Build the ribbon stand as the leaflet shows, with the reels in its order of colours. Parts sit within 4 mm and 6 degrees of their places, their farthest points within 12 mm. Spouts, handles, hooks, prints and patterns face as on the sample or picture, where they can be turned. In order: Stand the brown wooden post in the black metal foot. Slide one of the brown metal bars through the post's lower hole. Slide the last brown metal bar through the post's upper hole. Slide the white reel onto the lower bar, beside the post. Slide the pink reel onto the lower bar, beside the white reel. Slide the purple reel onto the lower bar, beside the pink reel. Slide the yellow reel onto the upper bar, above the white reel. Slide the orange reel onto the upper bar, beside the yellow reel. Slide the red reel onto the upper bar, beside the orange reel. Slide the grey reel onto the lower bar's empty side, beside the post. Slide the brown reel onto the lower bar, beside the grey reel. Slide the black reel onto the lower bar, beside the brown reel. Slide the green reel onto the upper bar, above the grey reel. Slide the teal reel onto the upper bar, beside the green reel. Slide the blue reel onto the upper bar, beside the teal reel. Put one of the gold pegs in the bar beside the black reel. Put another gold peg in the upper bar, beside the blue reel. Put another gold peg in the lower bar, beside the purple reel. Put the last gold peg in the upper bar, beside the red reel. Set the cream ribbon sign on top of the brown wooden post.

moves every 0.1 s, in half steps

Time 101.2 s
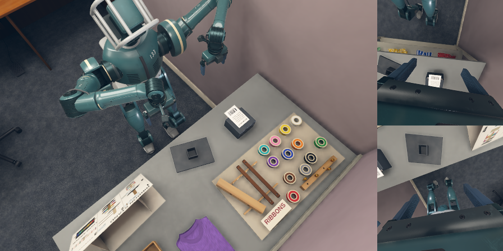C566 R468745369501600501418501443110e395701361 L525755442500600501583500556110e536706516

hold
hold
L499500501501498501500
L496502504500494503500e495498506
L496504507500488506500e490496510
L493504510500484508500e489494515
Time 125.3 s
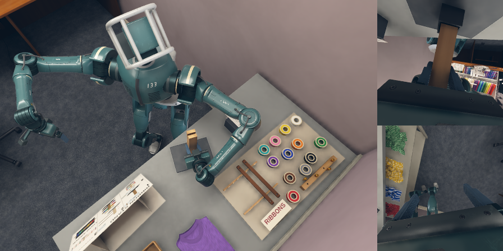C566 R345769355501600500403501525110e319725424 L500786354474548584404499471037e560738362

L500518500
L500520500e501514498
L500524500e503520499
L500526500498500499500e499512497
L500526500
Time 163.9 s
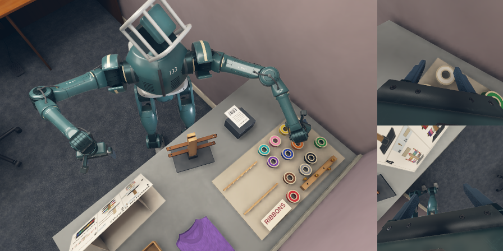C566 R401769329501600500402501480110e347725380 L639803398528562573591506460070e589744420

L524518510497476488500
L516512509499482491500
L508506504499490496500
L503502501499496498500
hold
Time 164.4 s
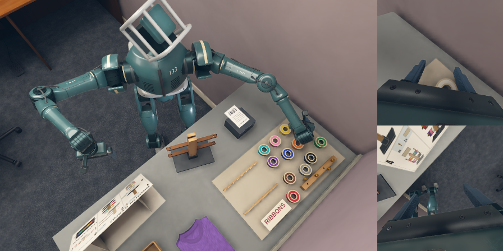C566 R401769330501600500402501480110e347725380 L642805399522562575596501471070e586748415

L500500500
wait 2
L502500496500504500500
L504500492500508500500
L504500485500516500500
L507500478500522500500
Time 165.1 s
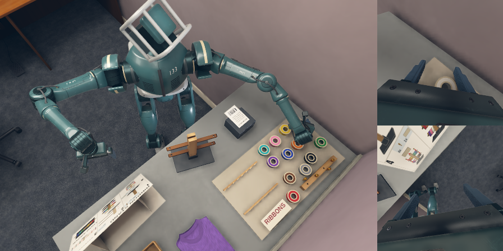C566 R401769329501600500402501480110e347725380 L642805397527562573594500465070e587747415

L510500472500528500500
L513500465500534500500
L513500465500534500500
L510500469500532500500e508500512
L509500477500524500500e508506512
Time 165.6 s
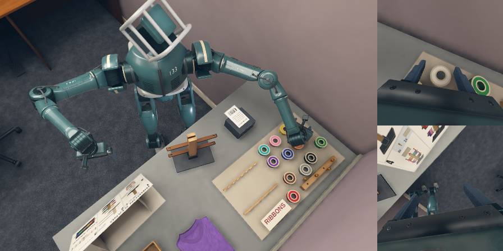C566 R401769329501600500402501480110e347725380 L645805389548562562579500439070e588745417

L505500487500514500500e506508508
L503500493e502506506
L502500499500502500500e501502502
Le499494498
hold
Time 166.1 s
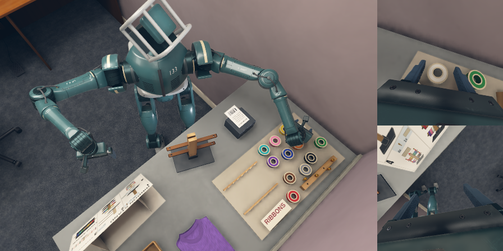C566 R401769330501600500402501480110e347725380 L646805387552562559575500434070e588746419

hold
hold
L500512500
L498524501
L498530501498498501500
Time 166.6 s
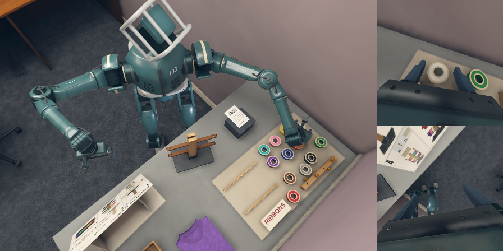C566 R401769330501600500402501480110e347725380 L646807387552562559575500434070e588747418

L500530500
L500530500
L499528498
L500520500
L500512500
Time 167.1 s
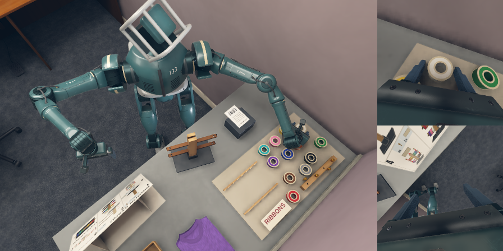C566 R401769329501600500402501480110e347725380 L646815387551563559576500435070e587751416

L500506500
hold
hold
L500500500500502500481
hold
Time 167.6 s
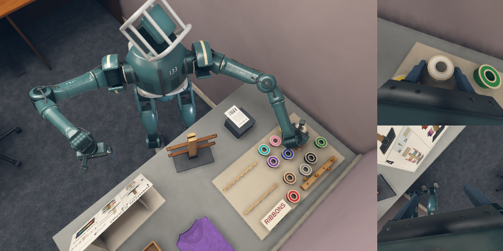C566 R401769330501600500402501480110e347725380 L646816387551563559575500434066e587751416

hold
hold
hold
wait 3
L500488500
L499472498
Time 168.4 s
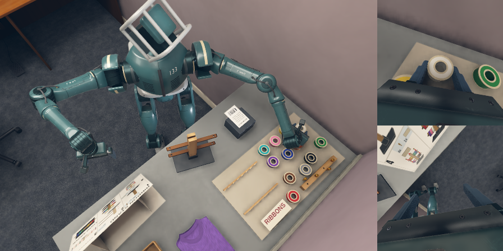C566 R401769329501600500402501480110e347725380 L646815387551563559575500434057e587750416

L491456497499498503500
L477446494499498506500
L447452482496496515500
L419462473495494525500
L400468466496492529500
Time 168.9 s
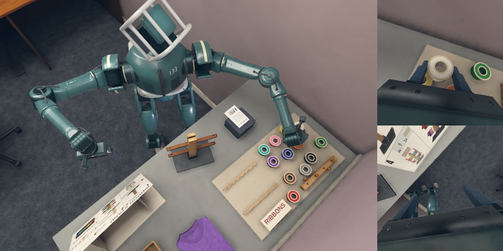C566 R401769330501600500402501480110e347725380 L635803383543570558576507436057e588744420

L393470463494490531500
L396472464495490532500
L399474464495492535500
L402478465495492535500e489488481
L406478467495490535500e486476476
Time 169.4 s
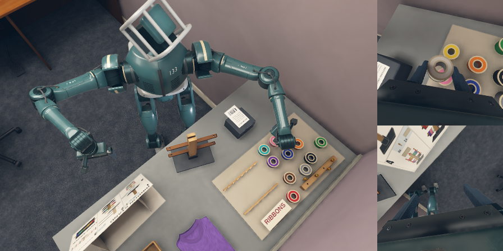C566 R401769330501600500402501480110e347725380 L608795374515582556576527440057e587740416

L411480471496490537500e485476478
L413482471496490537500e485480478
L417486476497492538500e488486482
L418486478497492538500e490492485
L420488481497492538500e494500492
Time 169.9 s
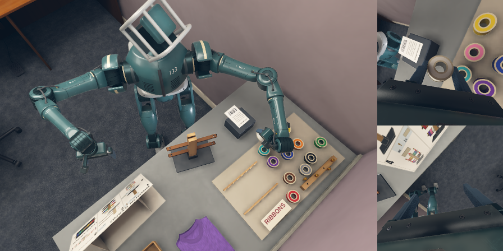C566 R401769330501600500402501480110e347725380 L584790367482583553567550445057e583735411

L422490485498492537500e497508492
L424494491500492539500e501512497
L423496494500492539500
L425502495501492538500
L426508497501494538500
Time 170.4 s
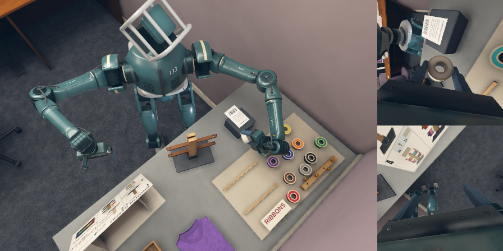C566 R401769330501600500402501480110e347725380 L563788364451571550549570449057e583739410

L426516497500494539500
L427522499500494539500
L430528499501494538500
L431530498503494537500
L434528499502496532500
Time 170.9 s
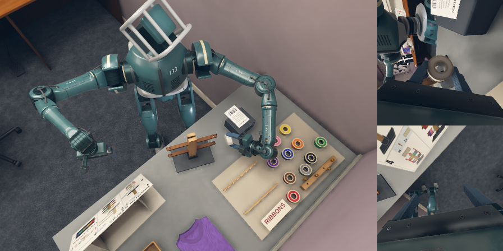C566 R401769330501600500402501480110e347725380 L543794363427548548523584451057e583748409

L443522497500496524500
L461512495499498513500
L478504496
L491498497
hold
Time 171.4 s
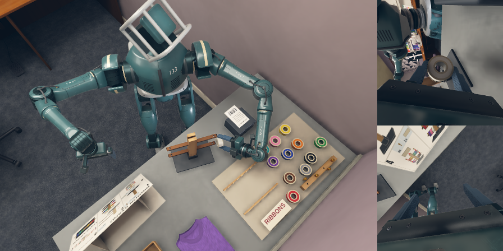C566 R401769329501600500402501480110e347725380 L534797362421539547514586452057e582752408

L500500500
hold
L500500500
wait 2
L498500497
L494500494
L487498495
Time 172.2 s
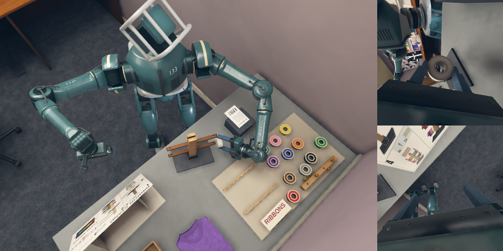C566 R401769330501600500402501480110e347725380 L533797362421539547514586452057e582752407

L481498493501498502500
L474500491
L467500491500500500500
L459500489
L452500486e484492477
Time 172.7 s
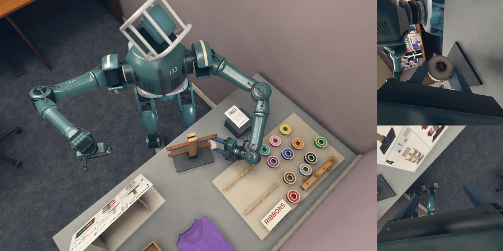C566 R401769330501600500402501480110e347725380 L524797359421539547514587452057e580753404

L451500485e484492480
L451500485
L452500486
L452500486
L461502488
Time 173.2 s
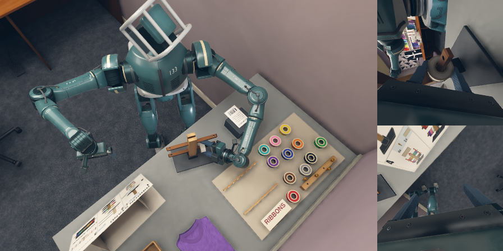C566 R401769330501600500402501480110e347725380 L511797355421539547514587452057e575752398

L472504490
L484504494
L493504497
hold
L500500500
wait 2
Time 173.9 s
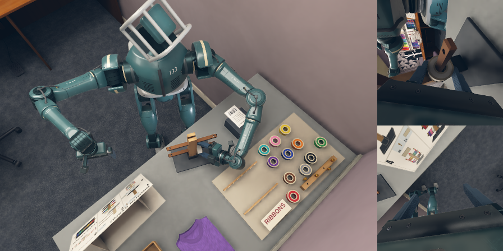C566 R401769330501600500402501480110e347725380 L508798354420539547514587452057e573753396

hold
L500500500500500500511
hold
hold
hold
L503498498
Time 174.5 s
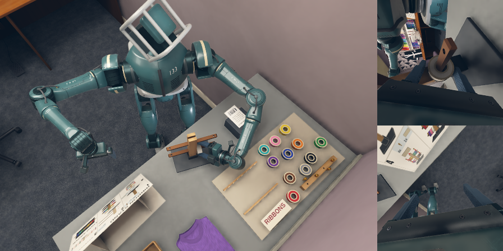C566 R401769330501600500402501480110e347725380 L508798354420539547514587452068e573753396

L510496493
L521490488
L533482480
L542478477499502498500
L547476480498504494500
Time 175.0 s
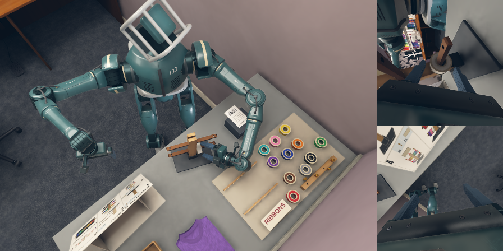C566 R401769330501600500402501480110e347725380 L515794350421539547514586452068e572752395

L551476490497506488500
L556476501495510482500
L559474509492514474503
L561474515492518470500
L562476516492520470500
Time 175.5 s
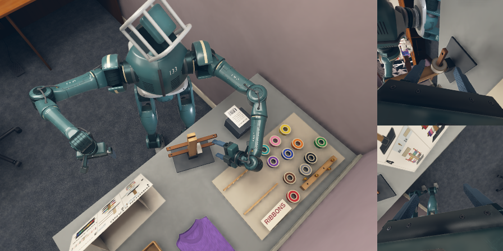C566 R401769330501600500402501480110e347725380 L530787351435556552525580445071e573744395

L563478518492518470500
L563482518490518468500
L564488517490520468500
L563496515492520470500
L563502515492518470500
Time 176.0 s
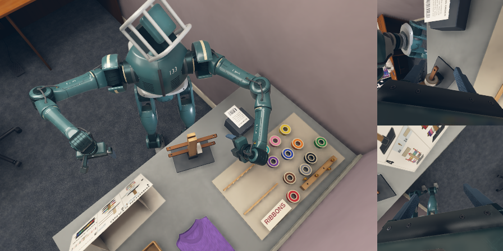C566 R401769330501600500402501480110e347725380 L547784355465576555536565433071e575735399

L563510515490518468500
L564518517490520468500
L565522514492520470500
L565524514492518470500
L564526513490518468500e511484524
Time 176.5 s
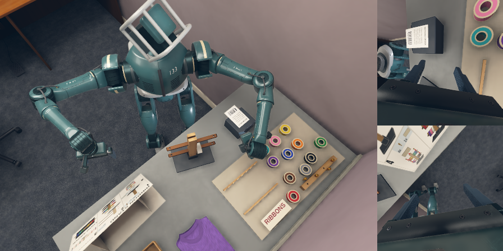C566 R401769329501600500402501480110e347725380 L565789359498586551540547421071e578731405

L564524513490518468500e512490521
L564522513490518468500e514494524
L565524514492520470500
L564522513492520470500
L564522513489518469500
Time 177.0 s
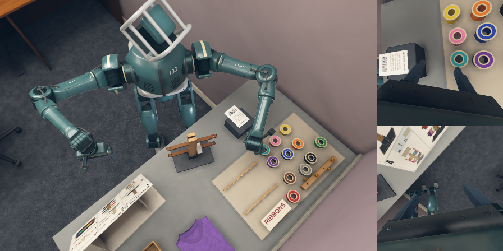C566 R401769330501600500402501480110e347725380 L582795363532586540536528411071e582730411

L562522514489518469500
L561520512492518470500
L563520511492518470500
L563520511490518468500e521528532
L561520512490518468500e522538533
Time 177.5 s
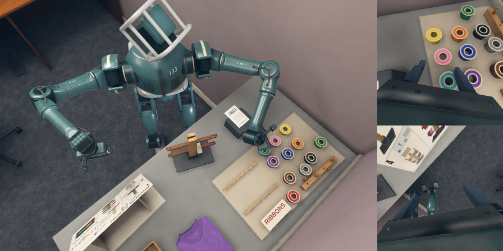C566 R401769329501600500402501480110e347725380 L599801366562575525526510404071e587733419

L558518511492518470500e520538533
L546514508493514476500e516530530
L529508504494510484500e511524524
L517504503496506491500e505512511
L508502502
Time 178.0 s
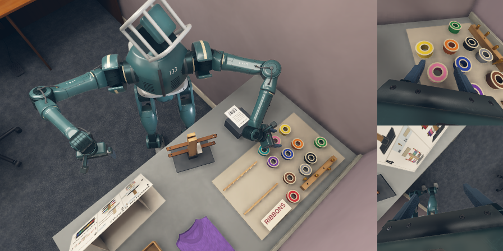C566 R401769330501600500402501480110e347725380 L610804368577563513516500401071e591741426

hold
hold
hold
hold
L500510500
L500522500
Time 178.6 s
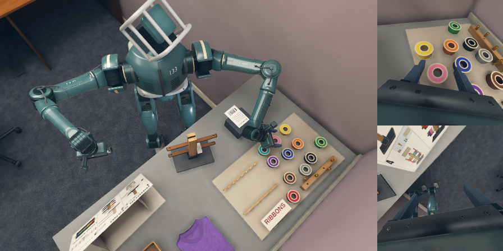C566 R401769330501600500402501480110e347725380 L611805368577562512516500401071e591741426

L500530500
L500532500
L500532500e501518497
L500528500e501522497
L498520501
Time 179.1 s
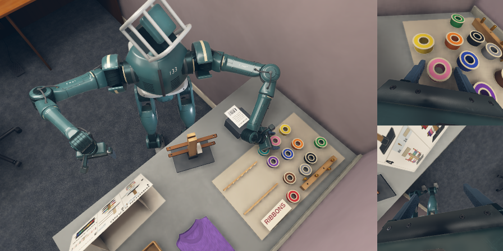C566 R401769330501600500402501480110e347725380 L611814369577562513516500401071e590745424

L500512500
L500506500
hold
hold
L500500500500500500480
hold
